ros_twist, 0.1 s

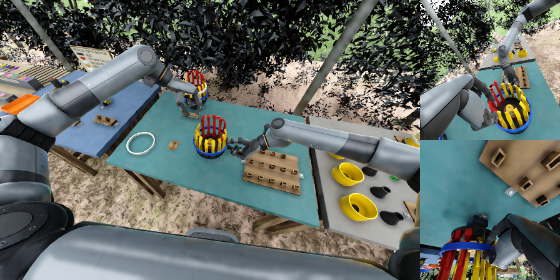R 501 -32 104, 13 99 6, -37 11 -92, 1, tips 17 32 123, 24 54 124, 6 45 63, -14 43 56. L 540 126 253, -21 -18 -96, -37 92 -9, 12, tips 16 -27 123, 25 -67 125, 6 -44 75, -13 -40 67. Base. Camera 124 8 623, 61 7 -79, 11 -99 0

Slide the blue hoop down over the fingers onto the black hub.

right_twist: {linear: {x: 0.000, y: 0.000, z: 0.000}, angular: {x: 0.00, y: 0.00, z: 0.00}}
right_gripper: {position: 0.000}
right_thumb: {thumb_x: 0.000, thumb_y: 0.000, thumb_z: 0.000}
right_index: {index_x: 0.000, index_y: 0.000, index_z: 0.000}
right_middle: {middle_x: 0.000, middle_y: 0.000, middle_z: 0.000}
right_ring: {ring_x: 0.000, ring_y: 0.000, ring_z: 0.000}
left_twist: {linear: {x: 0.000, y: 0.000, z: 0.000}, angular: {x: 0.00, y: 0.00, z: 0.00}}
left_gripper: {position: 0.012}
left_thumb: {thumb_x: 0.000, thumb_y: 0.000, thumb_z: 0.000}
left_index: {index_x: 0.000, index_y: 0.000, index_z: 0.000}
left_middle: {middle_x: 0.000, middle_y: 0.000, middle_z: 0.000}
left_ring: {ring_x: 0.000, ring_y: 0.000, ring_z: 0.000}
cmd_vel: {linear: {x: 0.000, y: 0.000}, angular: {z: 0.00}}
